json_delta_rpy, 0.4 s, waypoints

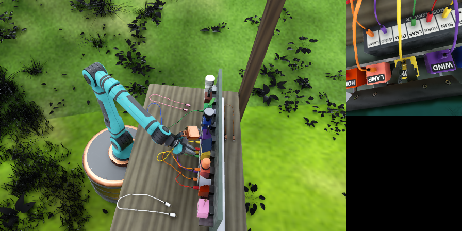R 623 -189 998, 82 8 -56, -11 99 -1, 13. Base. Camera 662 -924 2198, -14 62 -77, 97 23 2

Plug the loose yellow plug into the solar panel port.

{"arm": {"position": {"x": 8.0, "y": 0.4, "z": -0.3}, "rotation": {"roll": 0.4, "pitch": -0.7, "yaw": 0.5}, "grip": 0.00}, "base": {"forward": 0.1, "left": 0.0, "turn_left": 0.0}}
